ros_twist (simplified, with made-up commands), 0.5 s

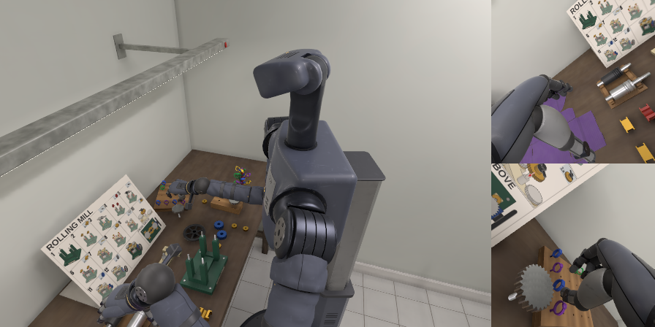R 521 -442 82, 27 -40 -87, 92 -16 36, 15, tips 15 25 124, 16 68 125, 6 43 74, -10 40 66, -21 39 59. L 455 240 289, 0 0 -100, -95 30 0, 96, tips 15 12 123, 21 -106 124, 4 -106 125, -13 -107 122, -28 -104 102. Base. Camera 190 622 981, -1 -84 -55, -100 0 1

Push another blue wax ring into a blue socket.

right_twist: {linear: {x: -0.001, y: -0.002, z: 0.000}, angular: {x: 0.00, y: 0.00, z: 0.00}}
right_gripper: {position: 0.016}
right_thumb: {thumb_x: 0.000, thumb_y: 0.000, thumb_z: 0.000}
right_index: {index_x: 0.000, index_y: 0.000, index_z: 0.000}
right_middle: {middle_x: 0.000, middle_y: 0.000, middle_z: 0.000}
right_ring: {ring_x: 0.000, ring_y: 0.000, ring_z: 0.000}
right_little: {little_x: 0.000, little_y: 0.000, little_z: 0.000}
left_twist: {linear: {x: 0.000, y: 0.000, z: 0.000}, angular: {x: 0.00, y: 0.00, z: 0.00}}
left_gripper: {position: 0.096}
left_thumb: {thumb_x: 0.000, thumb_y: 0.000, thumb_z: 0.000}
left_index: {index_x: 0.000, index_y: 0.000, index_z: 0.000}
left_middle: {middle_x: 0.000, middle_y: 0.000, middle_z: 0.000}
left_ring: {ring_x: 0.000, ring_y: 0.000, ring_z: 0.000}
left_little: {little_x: 0.000, little_y: 0.000, little_z: 0.000}
cmd_vel: {linear: {x: 0.000, y: 0.000}, angular: {z: 0.000}}
